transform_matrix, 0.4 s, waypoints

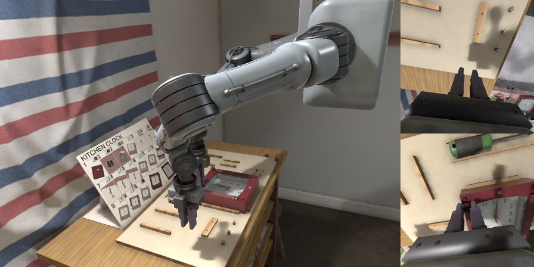R 447 81 99, -1 0 -100, -2 -100 0, 19. L 367 321 115, 0 0 -100, -100 1 0, 18. Base. Camera -9 960 697, 41 -83 -37, -90 -42 -6
right matrix: 1.000 -0.017 -0.010 0.447 -0.017 -1.000 -0.001 0.081 -0.010 0.001 -1.000 0.099; gripper: 0.019
left matrix: -0.011 -1.000 -0.004 0.367 -1.000 0.011 0.003 0.321 -0.003 0.004 -1.000 0.115; gripper: 0.018
base: 0.000 0.000 0.000

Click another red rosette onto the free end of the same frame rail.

right matrix: 1.000 -0.014 -0.008 0.448 -0.014 -1.000 0.004 0.083 -0.008 -0.003 -1.000 0.095; gripper: 0.000
left matrix: -0.011 -1.000 -0.003 0.367 -1.000 0.011 0.002 0.320 -0.002 0.003 -1.000 0.115
